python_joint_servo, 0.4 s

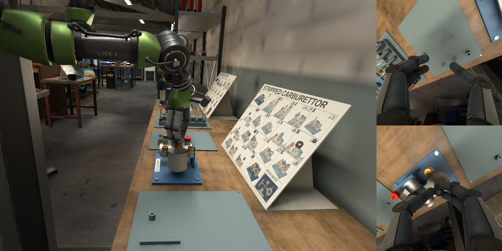R joints -19 -9 99 29 -63 130, 412 -57 121, -2 -1 -100, -47 -88 2, 10, tips 0 -17 144, 12 10 145, -12 11 146. L joints 5 -8 104 20 -113 51, 396 238 145, 15 18 -97, -62 -75 -24, 40, tips 0 29 146, 12 -28 146, -12 -28 146. Torso joints 826. Base. Camera 388 -641 331, 8 96 -28, 100 -7 6
right.servo_j([-0.331, -0.163, 1.729, 0.509, -1.092, 2.269])
right.gripper.move(0.010)
right.move_thumb(0.000, -0.017, 0.144)
right.move_index(0.012, 0.010, 0.145)
right.move_middle(-0.012, 0.011, 0.146)
left.servo_j([0.091, -0.147, 1.811, 0.352, -1.975, 0.883])
left.gripper.move(0.040)
left.move_thumb(0.000, 0.029, 0.146)
left.move_index(0.012, -0.028, 0.146)
left.move_middle(-0.012, -0.028, 0.146)
torso.move(0.826)
base.move(0.000, 0.000, 0.000)

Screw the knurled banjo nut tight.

right.servo_j([-0.389, -0.198, 1.758, 0.302, -0.918, 2.661])
right.gripper.move(0.000)
right.move_thumb(0.000, -0.009, 0.141)
right.move_index(0.012, 0.004, 0.143)
right.move_middle(-0.012, 0.002, 0.143)
left.servo_j([0.091, -0.145, 1.808, 0.352, -1.974, 0.883])
left.move_thumb(0.000, 0.030, 0.146)
left.move_index(0.012, -0.027, 0.146)
